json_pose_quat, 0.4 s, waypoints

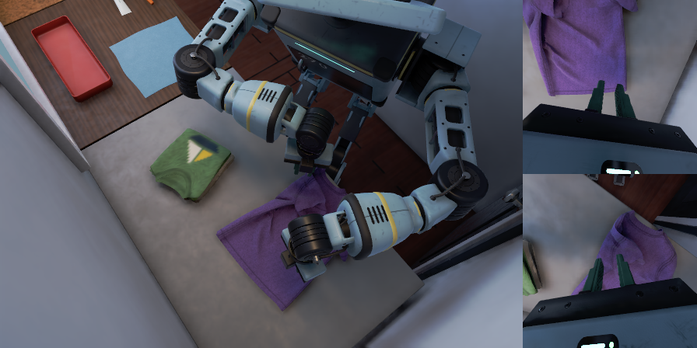R 392 88 889, 0 0 -100, -39 92 0, 24. L 617 199 917, 0 0 -100, 54 84 0, 20. Base. Camera 847 218 1827, -37 -21 -90, -54 84 2
{"right": {"position": [0.392, 0.088, 0.889], "rotation": [0.000, -0.197, 0.980, -0.001], "gripper": 0.024}, "left": {"position": [0.617, 0.199, 0.917], "rotation": [0.002, -0.280, -0.960, 0.000], "gripper": 0.020}, "base": [0.000, 0.000, 0.000]}

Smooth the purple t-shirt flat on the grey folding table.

{"right": {"position": [0.381, 0.094, 0.857], "rotation": [-0.002, -0.131, 0.991, 0.004]}, "left": {"position": [0.634, 0.087, 0.891], "rotation": [-0.033, -0.216, -0.975, 0.037], "gripper": 0.024}}
